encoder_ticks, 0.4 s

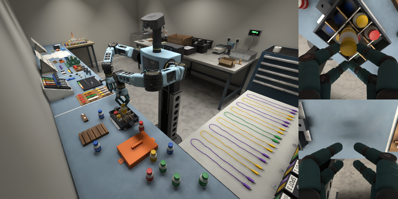R joints 115 74 -123 133 -92 79 -33, 355 -260 148, 0 0 -100, 0 -100 0, 18, tips 19 -17 131, 19 17 131, -19 17 131, -19 -17 131. L joints 101 20 -103 108 -83 78 42, 382 5 166, 0 0 -100, 71 -71 0, 23, tips 19 19 130, 19 -20 131, -19 -4 131, -19 7 130. Torso joints 715. Base. Camera 723 778 768, -49 -65 -57, -79 62 -3
3351,2890,647,3558,1005,2944,1670,18,19,-17,131,19,17,131,-19,17,131,-19,-17,131,3198,2271,873,3279,1103,2933,2522,23,19,19,130,19,-20,131,-19,-4,131,-19,7,130,715,0,0,2048

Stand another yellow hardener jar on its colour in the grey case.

3351,2891,647,3558,1005,2944,1670,18,19,-17,130,19,17,131,-19,17,131,-19,-17,131,3149,2260,827,3269,1042,2886,2530,8,19,10,127,19,-3,125,-19,11,123,-19,-8,123,715,0,0,2048
